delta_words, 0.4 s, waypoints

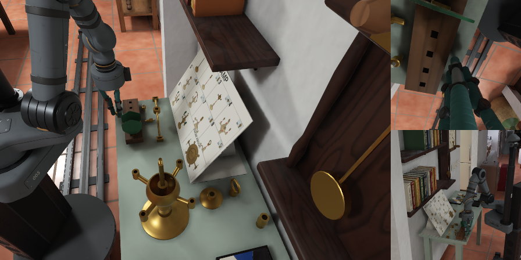R -259 693 696, 0 100 0, -27 0 -96, 15. Base. Camera 726, 4 75 66, 100 -5 0

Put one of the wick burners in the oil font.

R up 34 near 2 tipaway 0 close 5
